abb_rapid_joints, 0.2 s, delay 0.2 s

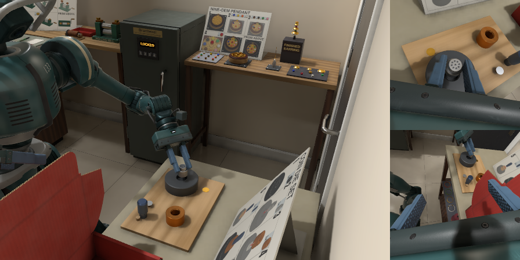R joints 7 53 32 138 -63 88 -48, 300 -214 264, 27 81 -51, 91 -4 42, 110. L joints 28 41 -31 119 -133 65 9, 508 141 84, 61 -46 -65, -60 -80 1, 29. Torso joints 382. Camera 865 -624 700, -34 80 -50, 92 40 3
T_ROB_R: MoveAbsJ [7.3,52.9,31.9,138.1,-63.3,88.3,-48.2], vmax, fine, tool0;
T_ROB_R: g_MoveTo 110.0;
T_ROB_L: MoveAbsJ [28.3,41.5,-30.8,119.2,-132.6,65.5,9.4], vmax, fine, tool0;
T_ROB_L: g_MoveTo 29.1;
Set_torso [381.9];

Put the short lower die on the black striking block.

T_ROB_L: MoveAbsJ [27.4,41.9,-30.6,119.7,-132.7,65.0,9.4], vmax, fine, tool0;
T_ROB_L: g_MoveTo 20.0;
